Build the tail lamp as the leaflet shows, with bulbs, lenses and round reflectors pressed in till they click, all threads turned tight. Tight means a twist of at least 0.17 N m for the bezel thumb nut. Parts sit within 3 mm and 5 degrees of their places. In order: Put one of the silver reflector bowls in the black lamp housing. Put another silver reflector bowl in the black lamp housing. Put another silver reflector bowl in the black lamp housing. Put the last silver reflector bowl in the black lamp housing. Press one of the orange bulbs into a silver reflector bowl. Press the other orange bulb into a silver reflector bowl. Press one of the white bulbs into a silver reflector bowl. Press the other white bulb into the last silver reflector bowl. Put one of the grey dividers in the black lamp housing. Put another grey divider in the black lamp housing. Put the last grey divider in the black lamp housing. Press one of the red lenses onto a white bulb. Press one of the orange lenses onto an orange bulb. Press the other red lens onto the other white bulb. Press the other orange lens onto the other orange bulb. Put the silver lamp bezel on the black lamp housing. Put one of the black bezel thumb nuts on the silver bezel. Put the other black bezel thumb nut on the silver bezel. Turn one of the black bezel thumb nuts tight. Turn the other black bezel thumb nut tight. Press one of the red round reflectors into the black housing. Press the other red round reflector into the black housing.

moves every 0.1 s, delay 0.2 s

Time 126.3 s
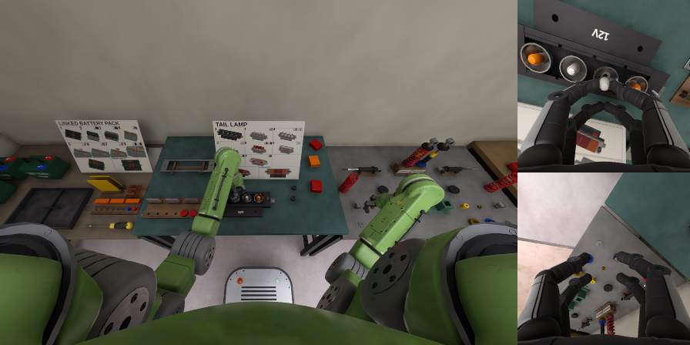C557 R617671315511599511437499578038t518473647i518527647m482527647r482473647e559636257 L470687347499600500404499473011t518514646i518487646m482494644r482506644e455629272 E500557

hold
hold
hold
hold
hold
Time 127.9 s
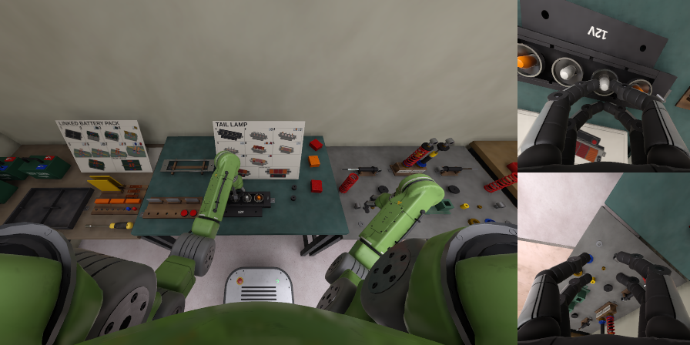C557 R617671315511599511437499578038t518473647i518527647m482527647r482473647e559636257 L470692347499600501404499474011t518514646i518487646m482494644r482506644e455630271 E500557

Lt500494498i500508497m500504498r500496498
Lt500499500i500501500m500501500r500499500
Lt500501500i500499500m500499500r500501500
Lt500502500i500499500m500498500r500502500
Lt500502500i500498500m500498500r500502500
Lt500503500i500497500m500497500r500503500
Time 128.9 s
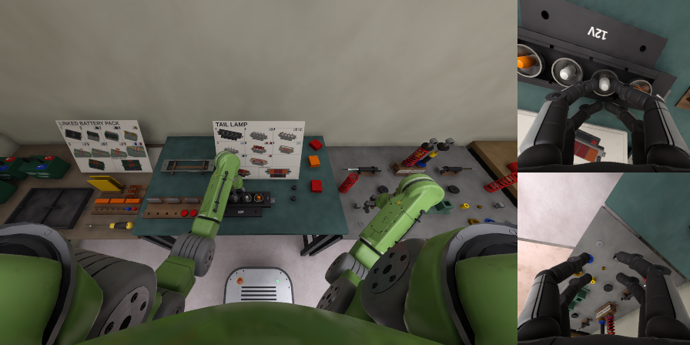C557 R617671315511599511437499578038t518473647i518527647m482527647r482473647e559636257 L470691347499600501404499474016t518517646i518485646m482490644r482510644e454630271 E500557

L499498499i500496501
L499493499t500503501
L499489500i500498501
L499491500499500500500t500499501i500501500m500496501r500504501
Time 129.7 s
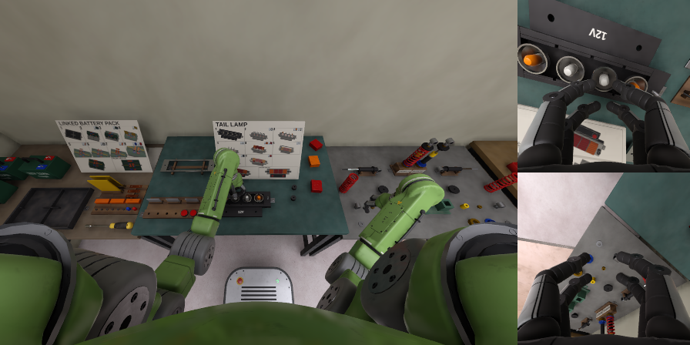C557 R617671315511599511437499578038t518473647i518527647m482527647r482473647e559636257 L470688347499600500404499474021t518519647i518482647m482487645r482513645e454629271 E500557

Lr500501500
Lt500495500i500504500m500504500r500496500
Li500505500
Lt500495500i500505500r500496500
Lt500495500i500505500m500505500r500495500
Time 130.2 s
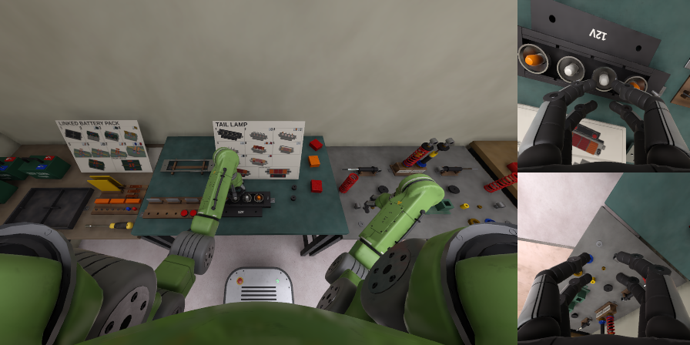C557 R617671315511599511437499578038t518473647i518527647m482527647r482473647e559636257 L470688347500600499404500474019t518517647i518482647m482483646r482517646e454629272 E500557

Lt500495500i500505500m500504500r500495500
Lt500495500i500505500m500504500r500495500
L499500499t500495500i500505500m500505500r500495500
L499502499t500495500i500505500m500505500r500495500
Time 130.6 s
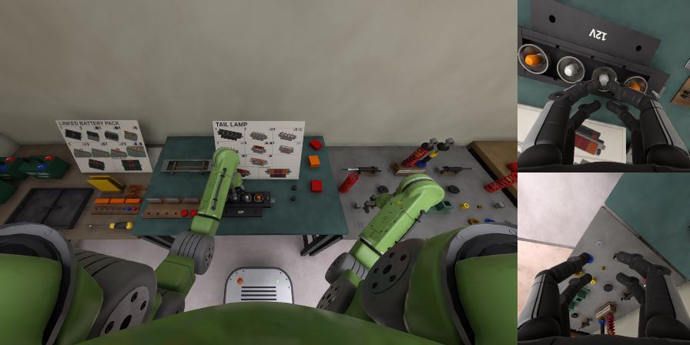C557 R617671315511599511437499578038t518473647i518527647m482527647r482473647e559636257 L470688347500600499404500474005t518510647i518489647m482489646r482511647e454629272 E500557

L499505499t500497500i500505500m500505500
L499506498t500496498i500506498m500505498r500495498
L499507497t500494498i500508497m500507497r500492497
L498510496t500492497i500510496m500509496r500490496
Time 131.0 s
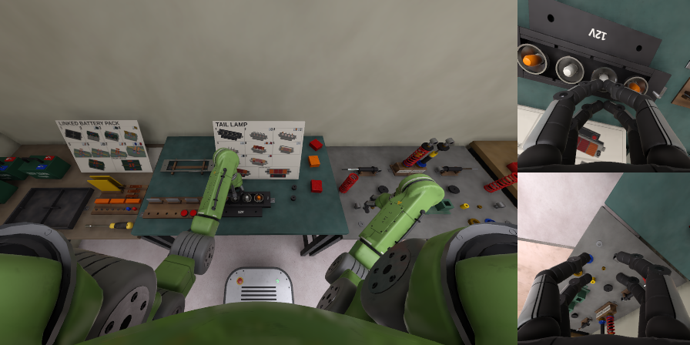C557 R617671315511599511437499578038t518473647i518527647m482527647r482473647e559636257 L470689347500600499404500474000t518506647i518492647m482493647r482507647e454629272 E500557

L498512496i500510496
L498515496r500491496
L498516495
L498517495
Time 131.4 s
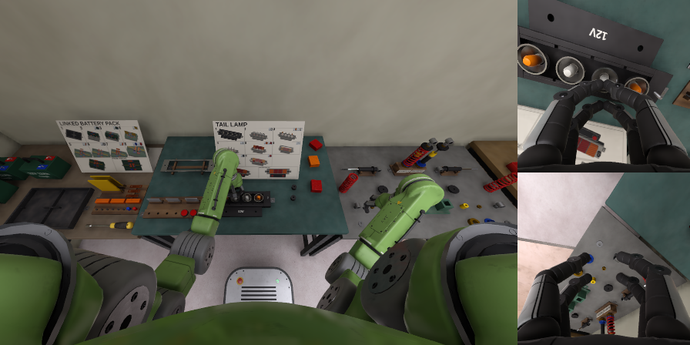C556 R617671316511599511437498578038t518473647i518527647m482527647r482473647e559636258 L470689348500600500404500474000t518505647i518493647m482494647r482506647e454630273 E500557

hold
hold
L498508495t500494497i500510496m500508496r500492496
L496499495500498501500t500500499i500504498m500502498r500498498
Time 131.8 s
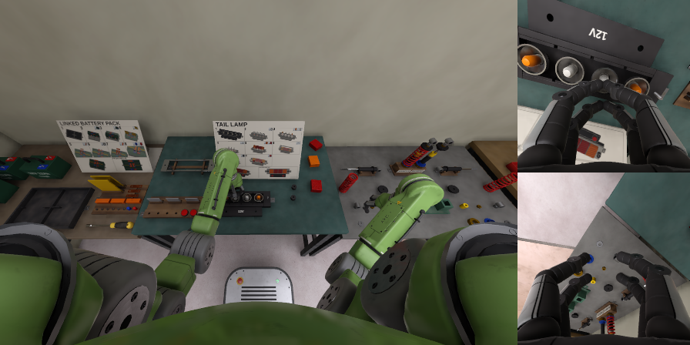C556 R617671316511599511437498578038t518473647i518527647m482527647r482473647e559636258 L470689348500600500404500474000t518505647i518492646m482494647r482505647e454630274 E500557

L485488495500494501500t501507500i500496500m500494500r500506500
L471478495501488500500t501512501i500493500m500491500r500510500
L452480493501481500500
L437488492500476501500t500505500
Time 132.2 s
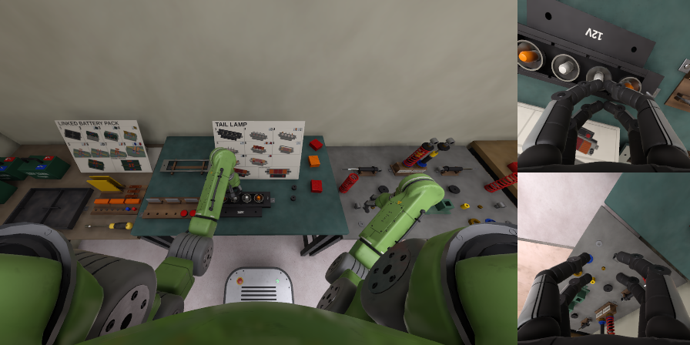C557 R617671315511599511437499578038t518473647i518527647m482527647r482473647e559636257 L467687346500600499405499470000t518506646i518491646m482492646r482507646e453629270 E500557

L430494494500474501500
L429496495500474501500m500499500
L429496496500473501500
L430496495500473501500
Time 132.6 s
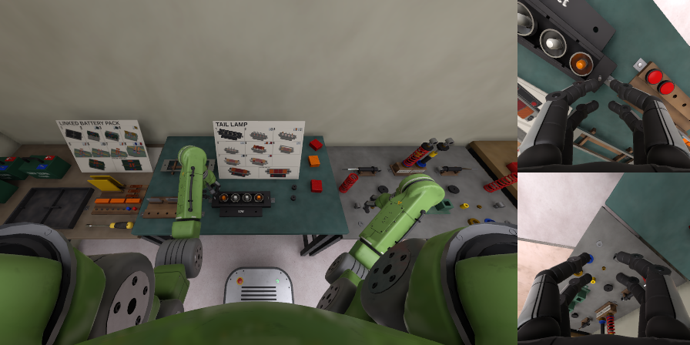C557 R617671315511599511437498578038t518473647i518527647m482527647r482473647e559636258 L439681344500600500423500436015t519516647i518484647m482485646r482515647e448627268 E500557

L430495494500473501500
L430494494500474501500
L429494494500474501500
L431495494500474501500
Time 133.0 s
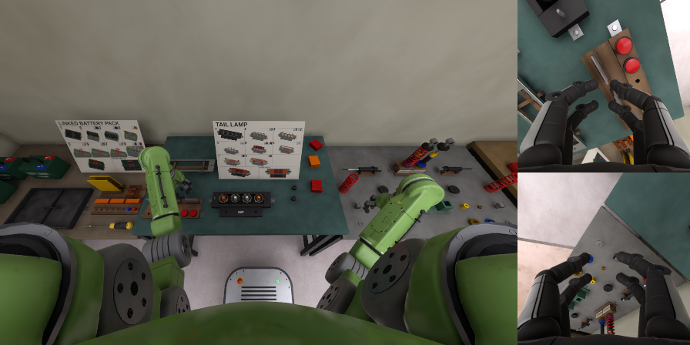C557 R617671315511599511437499578038t518473647i518527647m482527647r482473647e559636257 L408679342500600499454500411015t519516647i518484647m482484646r482516647e440625270 E500557

L438497495500476502500
L449499496500480502500
L462504497500486501500
L475507498501492501500
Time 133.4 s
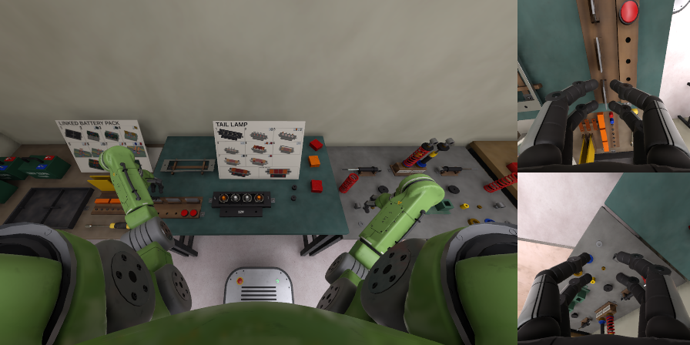C557 R618671315511599511437499578038t518473647i518527647m482527647r482473647e560636257 L381678340500600499489499401015t519516647i518484647m482484646r482516647e428620277 E500557

L488507499501496501500
L496505499500498501500
L500502499
hold
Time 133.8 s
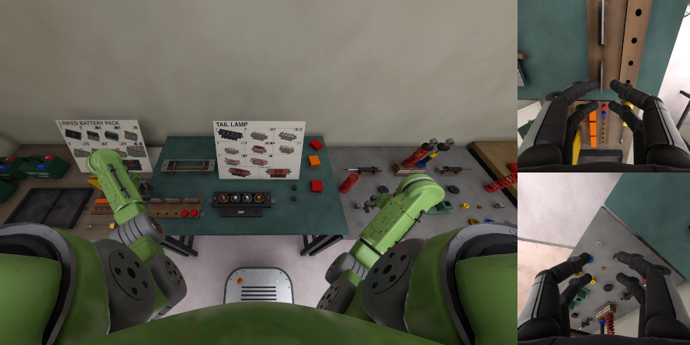C557 R618671315511599511437499578038t518473647i518527647m482527647r482473647e560636257 L371681339500600499501499400015t519516647i518484647m482484646r482516647e421619280 E500557

hold
L500499500
hold
hold
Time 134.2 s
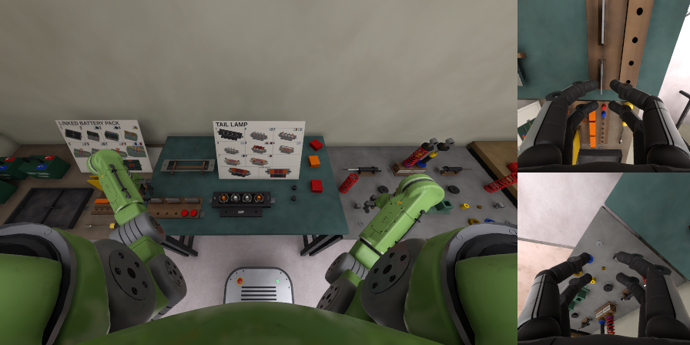C557 R617671315511599511437499578038t518473647i518527647m482527647r482473647e559636257 L371681339500600499501499400015t519516647i518484647m482484646r482516647e421619280 E500557

hold
hold
hold
L501499499
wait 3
L503502499
L505506500
L507512501
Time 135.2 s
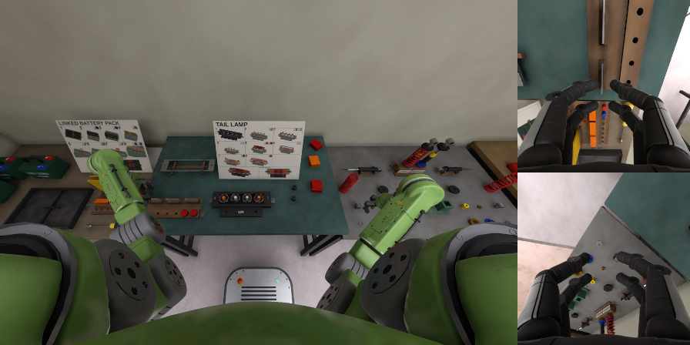C557 R617671315511599511437499578038t518473647i518527647m482527647r482473647e559636257 L371681339500600499501499400015t519516647i518484647m482484646r482516647e421619280 E500557

L507516501
L505516500
L503513499
L501508500
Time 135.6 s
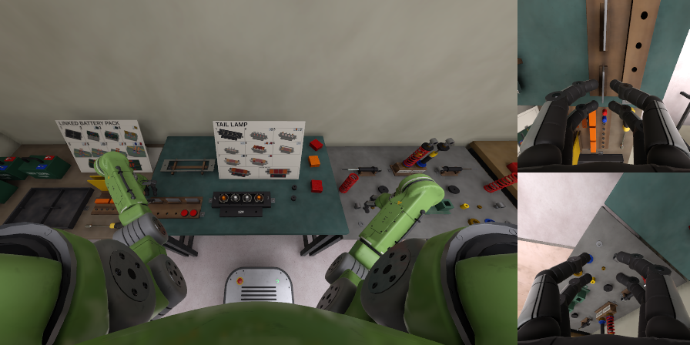C557 R617671315511599511437499578038t518473647i518527647m482527647r482473647e559636257 L374686340500600499501499400015t519516647i518484647m482484646r482516647e422621280 E500557

L500504499
L500501499501500500500
hold
hold
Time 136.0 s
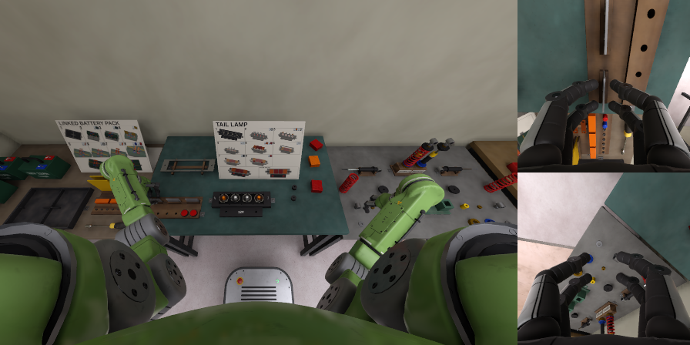C557 R617671315511599511437499578038t518473647i518527647m482527647r482473647e560636257 L375691340500600499501499400015t519516647i518484647m482484646r482516647e423622280 E500557

hold
Lt500495500i500505500m500505500r500495500
hold
Lt500495500i500505500m500505500r500495500
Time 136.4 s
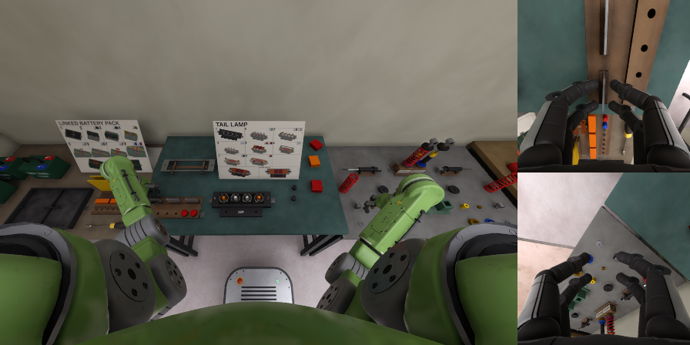C557 R617671315511599511437499578038t518473647i518527647m482527647r482473647e559636257 L375691340500600500501500400015t519516647i518484647m482484646r482516647e423622280 E500557

Lt500495500i500506500m500505500r500495500
Lt500495500i500505500m500505500r500495500
Lt500495500i500506500m500505500r500495500
Lt500499499i500503499m500502499r500498499
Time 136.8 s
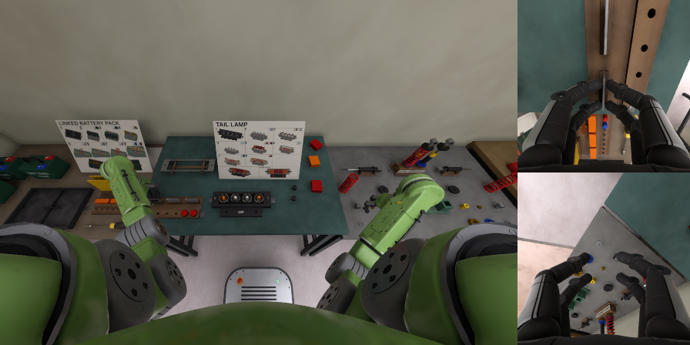C557 R617671315511599511437499578038t518473647i518527647m482527647r482473647e559636257 L375691340500600500501500400004t519510647i518490647m482490647r482510647e423622280 E500557

Lt500495497i500509495m500508496r500492496
Lt500491495i500515492m500514493r500487493
Lt500488494i500516491m500516492r500484492
hold
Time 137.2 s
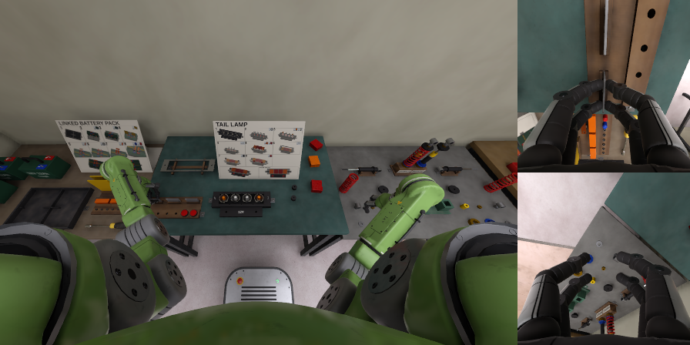C557 R617671315511599511437499578038t518473647i518527647m482527647r482473647e559636257 L375691340500600500501500400000t519508647i518493647m482492647r482508647e423622280 E500557

L501496499i500515493
L501490499
Re500499500 L500481499500501500500e500499500
L501470499500502500500
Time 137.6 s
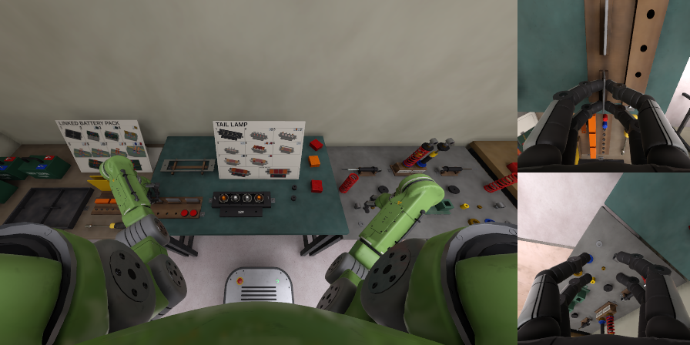C557 R617671315511599511437499578038t518473647i518527647m482527647r482473647e560636257 L375690340500600500501500400000t519507646i518493646m482493646r482507646e423622279 E500557

L514468500500507500500
L537473500500515501500
L557483500500521501500
L568493500500524501500
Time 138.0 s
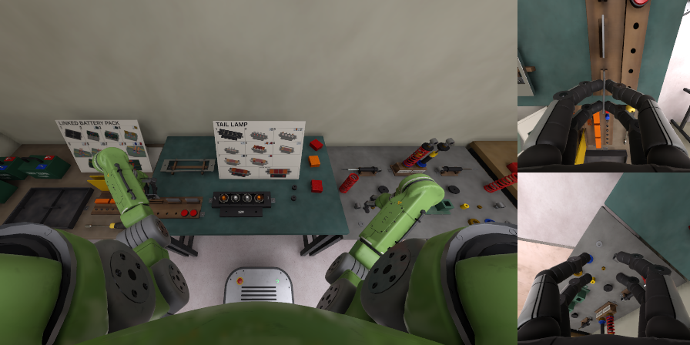C557 R618671315511599511437499578038t518473647i518527647m482527647r482473647e560635257 L379678340499600500493500400000t519507646i518493646m482493646r482507646e425621278 E500557

L571499500500526501500
L571501501500526501500
Re500499500 L571501501500526501500e523508484
Re500498500 L571501500500527500500e520508486
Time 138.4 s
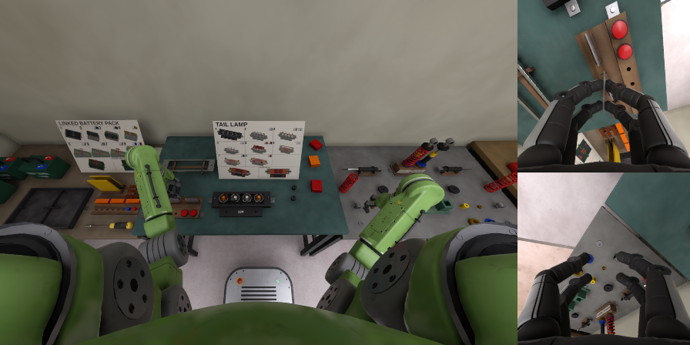C557 R617671315511599511437499578038t518473647i518527647m482527647r482473647e559636257 L404675341496600502462500407000t519507646i518493646m482493646r482507646e438623270 E500557

L571502500501527500500
L571501500501527500500
L572501500501526500500
L572501501501526499500
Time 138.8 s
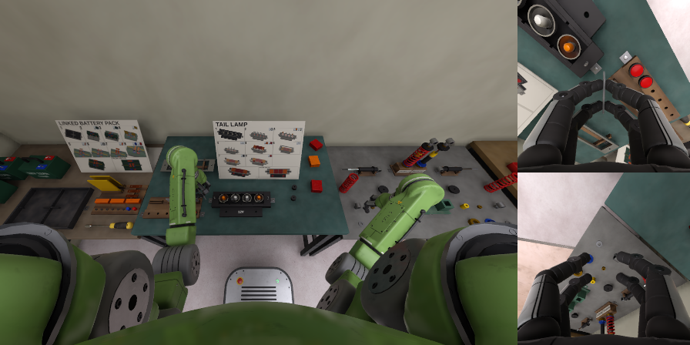C557 R617671315511599511437499578038t518473647i518527647m482527647r482473647e559635257 L438675341495600505426499433000t519507646i518493646m482493646r482507646e447626263 E500557

L572501501501527499500
L571501500501527500500
L566503500501525499500
L557506500501522499500
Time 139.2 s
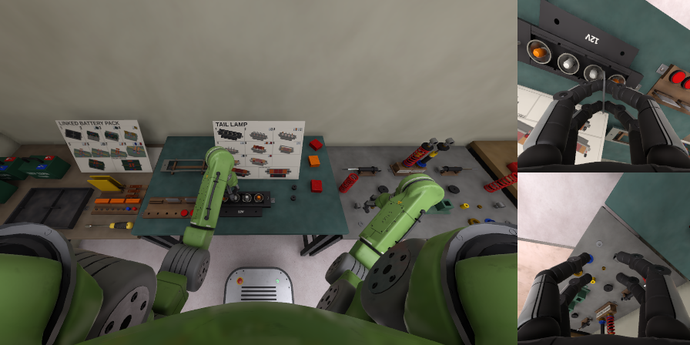C557 R617671315511599511437499578038t518473647i518527647m482527647r482473647e559635257 L465675342496600507408499462000t519507646i518493646m482493646r482507646e453627263 E500557

L541510499501516499500
L524516499501511499500
L510517499501506499500
L503511499501503498500
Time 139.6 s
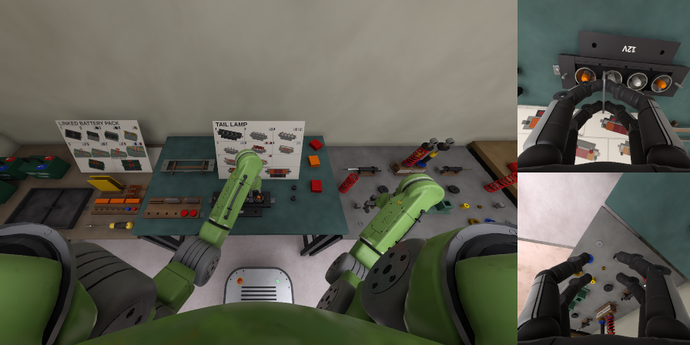C557 R617671315511599511437499578038t518473647i518527647m482527647r482473647e559635257 L489678342498600510400499492000t519507646i518493646m482493646r482507646e459627267 E500557

L500505499
hold
L499500499500500500500
hold
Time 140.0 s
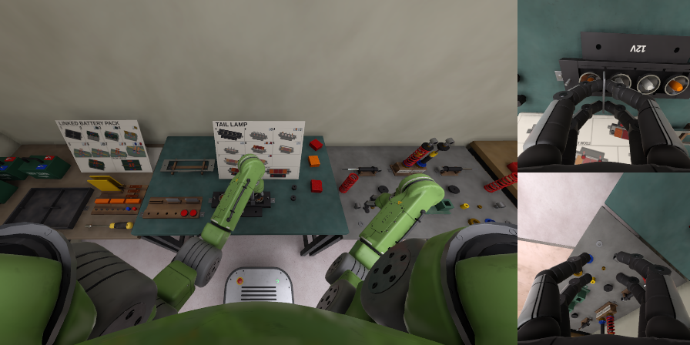C557 R617671315511599511437499578038t518473647i518527647m482527647r482473647e559635257 L493683343500599511400500498000t519507646i518493646m482493646r482507646e459629267 E500557

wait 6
L498500499
hold
hold
L499499499
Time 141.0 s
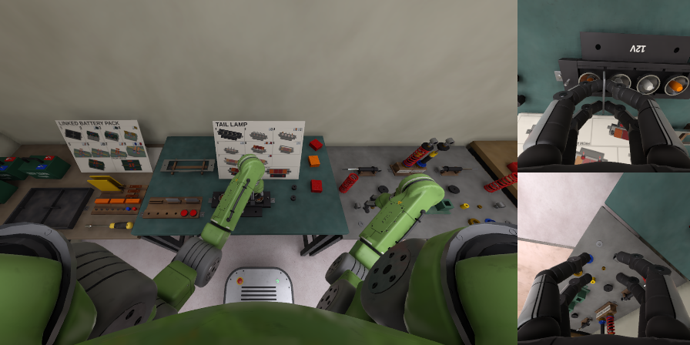C557 R617671315511599511437499578038t518473647i518527647m482527647r482473647e559635257 L492683343500599511400500498000t519507646i518493646m482493646r482507646e459629267 E500557

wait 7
L499501499
L498503498
L498503498
L499503498500501500500
L499504498
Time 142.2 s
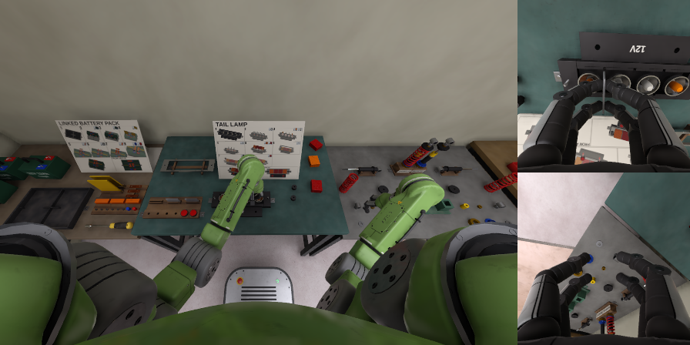C557 R617671315511599511437499578038t518473647i518527647m482527647r482473647e559635257 L492684342500599511400500498000t519507646i518493646m482493646r482507646e459629266 E500557

L499504499
L499504499
L499504499
L499502498
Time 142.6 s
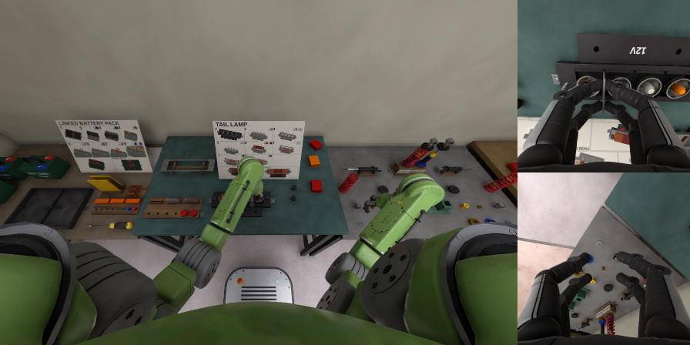C557 R617671315511599511437499578038t518473647i518527647m482527647r482473647e559635257 L492686342500599510400500499000t519507646i518493646m482493646r482507646e459629266 E500557

L499500497
L499501498497500500500
L499502501494500500500
L499503503493500500500
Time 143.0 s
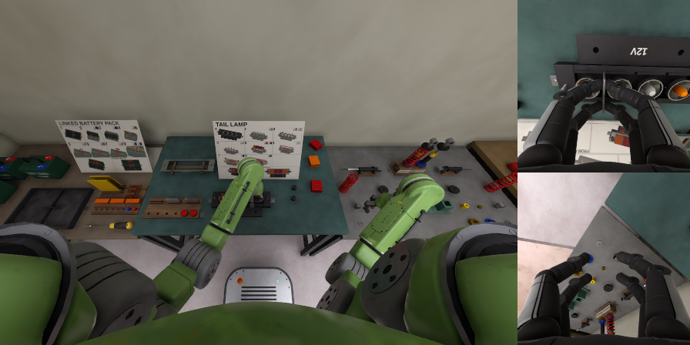C557 R617671315511599511437499578038t518473647i518527647m482527647r482473647e559635257 L492687342500599510400500499000t519507646i518493646m482493646r482507646e459630265 E500557

L500504502494500500500
L500504501
L499503500499500500500
L498504499
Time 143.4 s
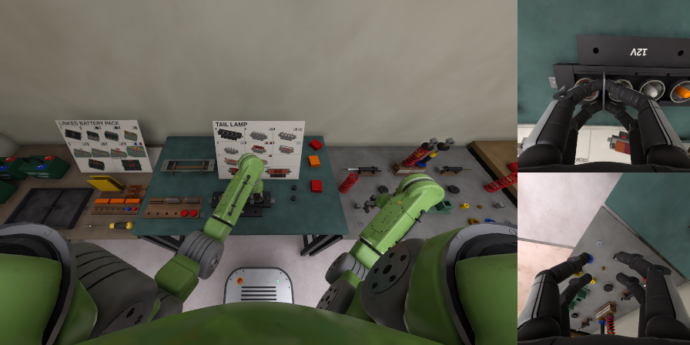C557 R617671315511599511437499578038t518473647i518527647m482527647r482473647e559635257 L492688342500600502400500499000t519507646i518493646m482493646r482507646e460628271 E500557

L499504499
hold
hold
Lt500492496i500512494m500512494r500488494
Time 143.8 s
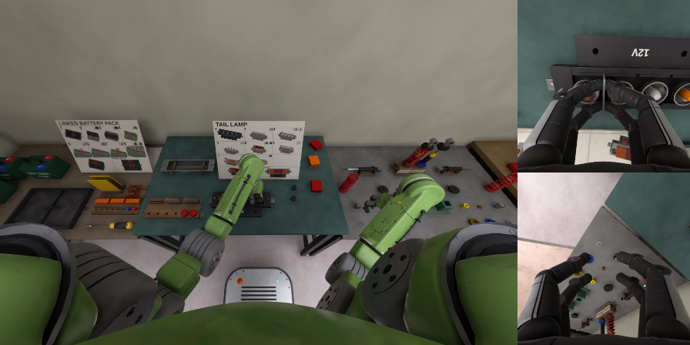C557 R617671315511599511437499578038t518473647i518527647m482527647r482473647e559635257 L492691343499600500400499499000t519507646i518493646m482493646r482507646e461628272 E500557

L499500499t500497499i500505498m500505498r500495498
L499499499t500501500i500499500m500499500r500501500
L499498499t500501500i500499500m500499500r500501500
L499496499t500502500i500498500m500498500r500502500
L498493499500499500500t500502500i500498500m500498500r500502500
L495485499500497500500t500505500i500494500m500495500r500505500
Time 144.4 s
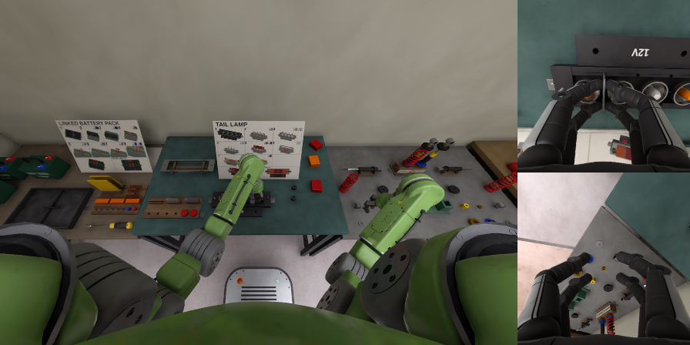C557 R617671315511599511437499578038t518473647i518527647m482527647r482473647e559635257 L492690343499600500400499499002t519509646i518491647m482491646r482509646e461628272 E500557

L488478499500493500500t500505500i500494500m500494500r500506500
Re500499500 L471479498500486500500t500504500i500495500e490499494
L454485497500479500500t500503500
L443491497500474500500
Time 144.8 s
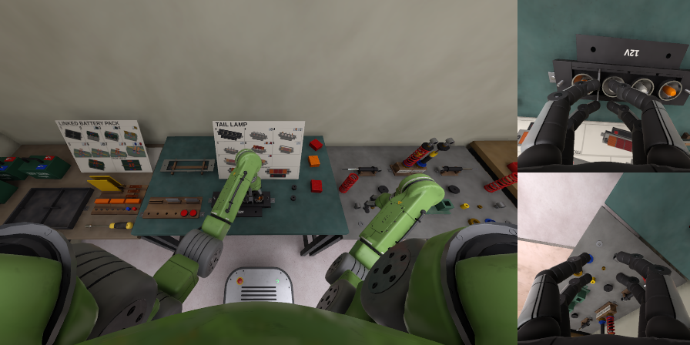C557 R617671315511599511437499578038t518473647i518527647m482527647r482473647e559635257 L489684343499600500400499494010t519513646i518487646m482487646r482513646e460626271 E500557

L437495497500472500500
L435497497500471500500
L435497497500471501500
L435496497500470501500
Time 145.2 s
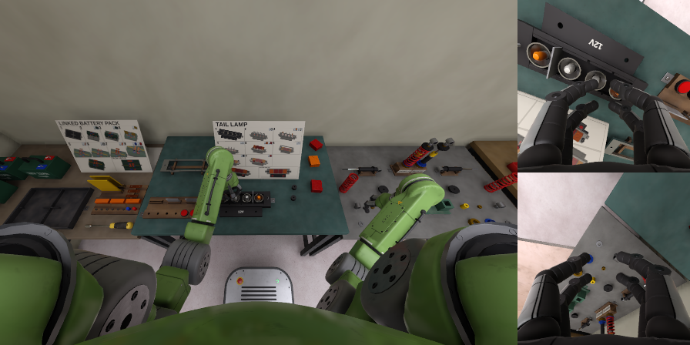C557 R617671315511599511437499578038t518473647i518527647m482527647r482473647e559635257 L467680342500600500409500459016t519516646i518484647m482485646r482515646e453626266 E500557

L436496497500470501500
L436496498500471501500
L435496498500471501500
L435496497500471501500
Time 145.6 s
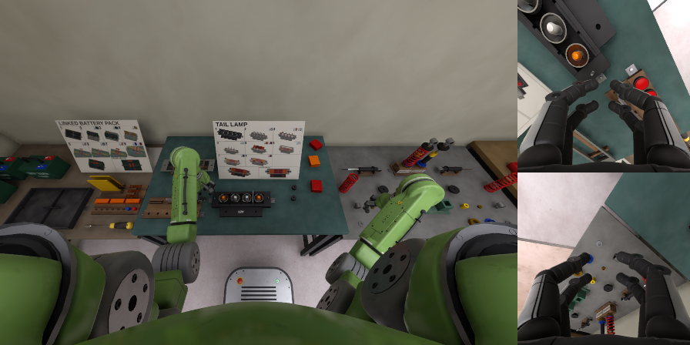C557 R617671315511599511437499578038t518473647i518527647m482527647r482473647e559635257 L435678341500600500440500420016t519516646i518484647m482485646r482516646e447625265 E500557

L436496497500471501500
L443498497500474501500
L453500498500479501500
L466505499500485501500
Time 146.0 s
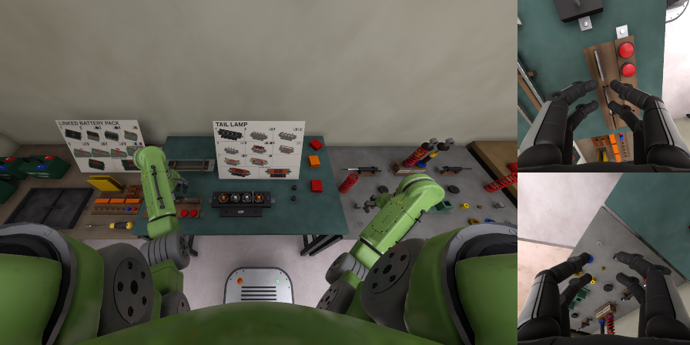C557 R617671315511599511437499578038t518473647i518527647m482527647r482473647e559635257 L408677340500600500480500402016t519516646i518484647m482485646r482516646e440622269 E500557

L478508499500491501500
L489508499500495501500
L496505499
hold
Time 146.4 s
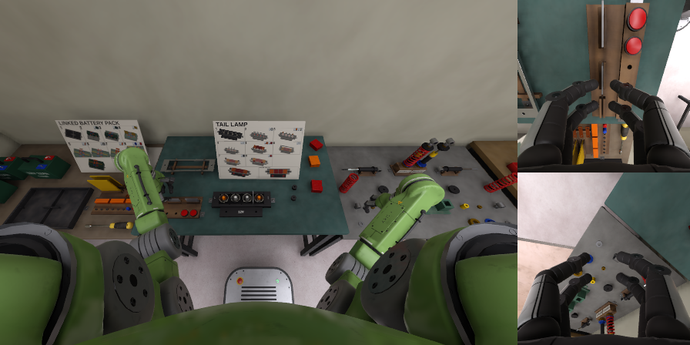C557 R617671315511599511437499578038t518473647i518527647m482527647r482473647e559635257 L395679339500600500499500400016t519516646i518484647m482485646r482516646e434621273 E500557

hold
hold
hold
hold
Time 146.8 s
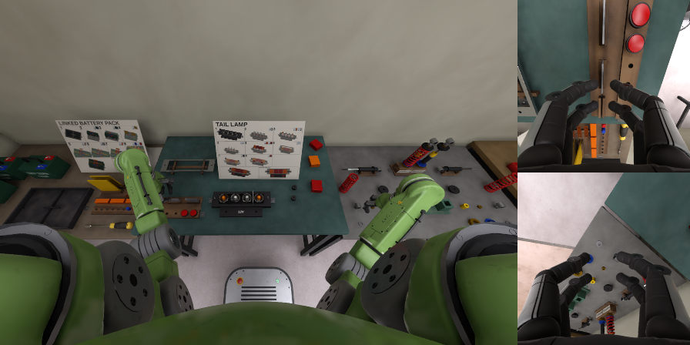C557 R617671315511599511437499578038t518473647i518527647m482527647r482473647e559635257 L394680339500600500501500400016t519516646i518484647m482485646r482516646e433622273 E500557

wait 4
L501499499
hold
hold
hold
L502503500
L504507500
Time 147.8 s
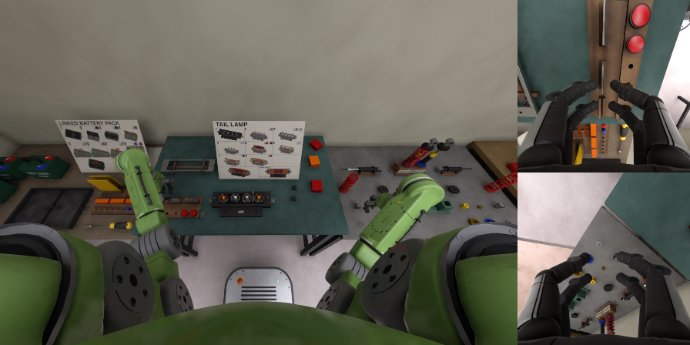C557 R617671315511599511437499578038t518473647i518527647m482527647r482473647e559635257 L394680339500600500501500400016t519516646i518484647m482485646r482516646e434622273 E500557

L506513500
L506518500
L505518500
L503515500
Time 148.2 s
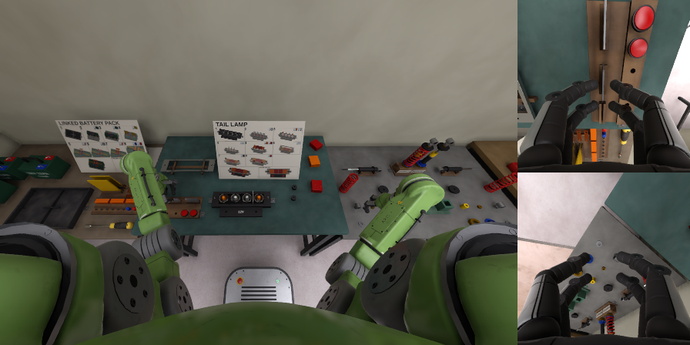C557 R617671315511599511437499578038t518473647i518527647m482527647r482473647e559635257 L396685340500600500501500400016t519516646i518484647m482485646r482516646e434623273 E500557

L501509500
L500504499
hold
hold
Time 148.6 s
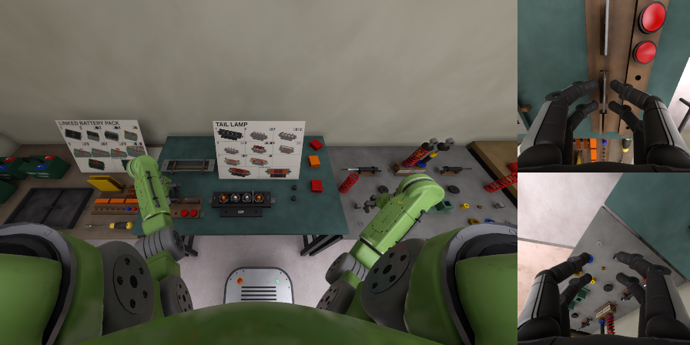C557 R617671315511599511437499578038t518473647i518527647m482527647r482473647e559635257 L397690340500600500501500400016t519516646i518484647m482485646r482516646e435625273 E500557

hold
L500500499t500496500i500505500m500504500r500496500
hold
Lt500496500i500505500m500504500r500496500
Lt500496500i500505500m500504500r500495500
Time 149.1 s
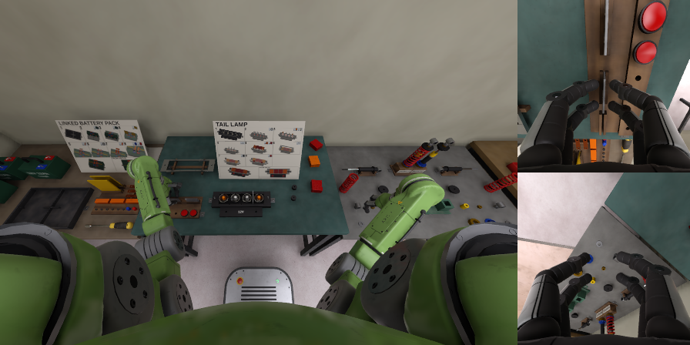C557 R617671315511599511437499578038t518473647i518527647m482527647r482473647e559635257 L397691340500600500501500400012t519514646i518486647m482486646r482514646e435625273 E500557

Lt500496500i500505500m500504500
Lt500496500i500505500m500504500r500495500
Lt500496500i500505500m500505500r500495500
Lt500501500i500501500m500502500r500499500
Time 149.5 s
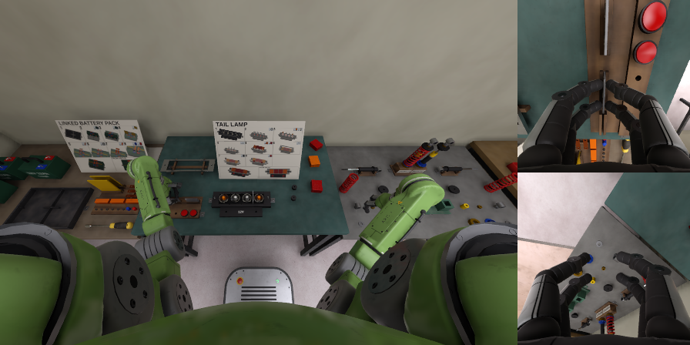C557 R617671315511599511437499578038t518473647i518527647m482527647r482473647e559635257 L397691340500600500501500400002t519509646i518492647m482491646r482509647e435625273 E500557

Lt500496498i500507496m500506497r500494497
Lt500492496i500513493m500512494r500488494
Lt500488494i500517491m500515492r500483491
hold
hold
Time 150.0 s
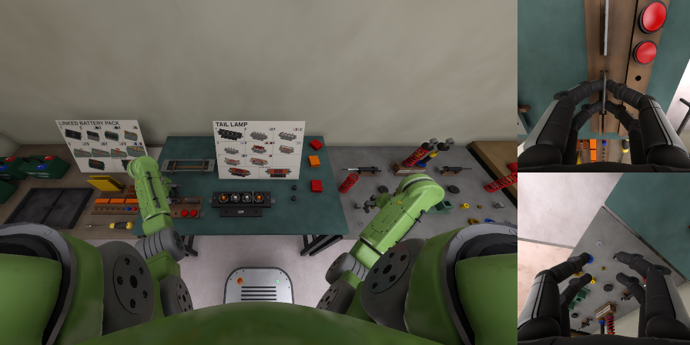C557 R617671315511599511437499578038t518473647i518527647m482527647r482473647e559635257 L397691340500600500501500400000t519508646i518494646m482493646r482508647e435625273 E500557

hold
L500494499
L500486499
L500476499500501500500
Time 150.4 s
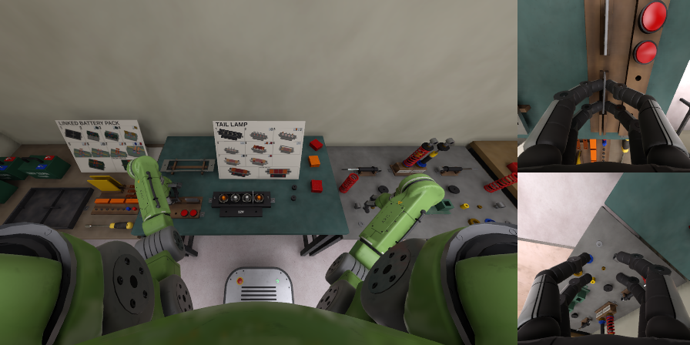C557 R617671315511599511437499578038t518473647i518527647m482527647r482473647e559635257 L397691340500600500501500400000t519508646i518494646m482493646r482507646e435625273 E500557

L504468499500504500500
L521469500500514501500
L542476500500524501500
L558486501500530501500
